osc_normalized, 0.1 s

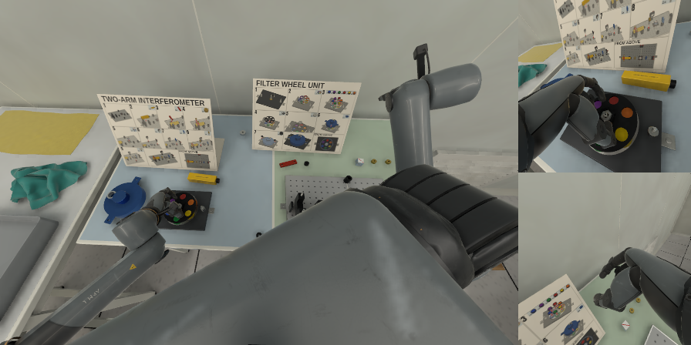R 337 -624 319, 64 -5 -77, -9 -100 -1, 19, tips 17 22 123, 26 71 125, 6 44 75, -13 40 66. L 438 135 55, 1 -31 -95, -98 -18 5, 25, tips 17 -18 108, 27 -75 109, 6 -43 72, -13 -40 64. Base. Head -28 60. Camera 109 -31 672, 44 -23 -87, -47 -88 0

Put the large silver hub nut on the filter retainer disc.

[0.000, 0.000, 0.000, 0.000, 0.000, 0.000, 0.60, 0.000, 0.000, 0.000, 0.000, 0.000, 0.000, 0.000, 0.000, 0.000, 0.000, 0.000, 0.000, -0.001, 0.000, 0.068, 0.000, 0.000, 0.000, 0.49, 0.000, 0.000, 0.000, 0.000, 0.000, 0.000, 0.000, 0.000, 0.000, 0.001, 0.001, 0.006, 0.000, 0.000, 0.000, 0.000, 0.000]
